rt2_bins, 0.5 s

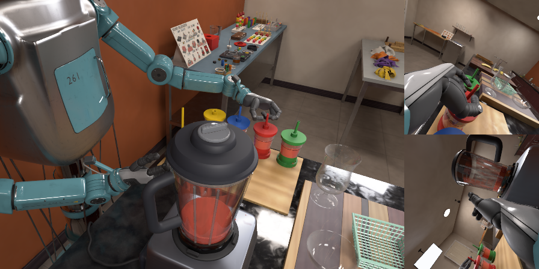R 382 -105 209, 46 73 51, 82 -57 8, 0, tips 65 95 80, 23 80 105, 5 84 111. L 669 195 157, 24 -91 -34, -97 -25 -3, 14, tips 17 -27 106, 18 -67 108, 7 -43 74. Base. Camera 562 -671 651, -12 82 -56, 98 17 5

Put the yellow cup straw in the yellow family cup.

0 128 128 128 128 128 128 255 128 128 128 128 128 128 128 128 128 97 130 182 128 130 114 218 128 128 128 128 128 128 128 128 128 128 128 128
